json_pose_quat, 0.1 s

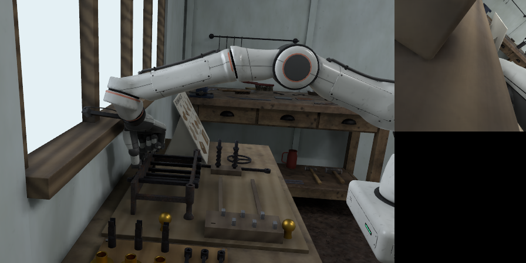R 796 -95 93, -7 -9 -99, 0 -100 9, 0, tips 24 51 154, 26 81 156, 9 64 89, -14 61 79, -31 59 72. Base. Camera 476 891 481, 15 -96 -26, -98 -16 5
{"arm": {"position": [0.796, -0.095, 0.093], "rotation": [0.046, 0.998, -0.003, -0.033], "gripper": 0.000, "thumb": [0.024, 0.051, 0.154], "index": [0.026, 0.081, 0.156], "middle": [0.009, 0.064, 0.089], "ring": [-0.014, 0.061, 0.079], "little": [-0.031, 0.059, 0.072]}, "base": [0.000, 0.000, 0.000]}

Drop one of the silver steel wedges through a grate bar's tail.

{"arm": {"position": [0.796, -0.093, 0.088], "rotation": [0.047, 0.998, -0.002, -0.033], "thumb": [0.026, 0.065, 0.147], "index": [0.028, 0.068, 0.150]}}
